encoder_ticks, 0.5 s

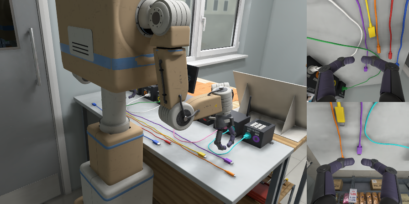R joints 0 4 12 103 -50 -104 38, 301 -365 863, 1 -26 -97, 100 0 1, 14, tips 0 -16 130, 0 15 131. L joints -4 11 0 106 -27 -99 12, 307 350 865, 8 25 -96, -96 27 -1, 14, tips 0 16 130, 0 -15 131. Torso joints 645. Base. Camera -466 -788 1373, 61 70 -36, 76 -65 2
2048,2091,2182,3215,1475,860,2478,14,0,-16,130,0,15,131,2000,2168,2052,3258,1736,927,2187,14,0,16,130,0,-15,131,645,0,0,2048

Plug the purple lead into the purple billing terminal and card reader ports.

2048,2092,2184,3212,1475,863,2476,14,0,-16,130,0,15,131,2001,2168,2049,3259,1736,924,2190,14,0,15,130,0,-15,131,645,0,1,2048
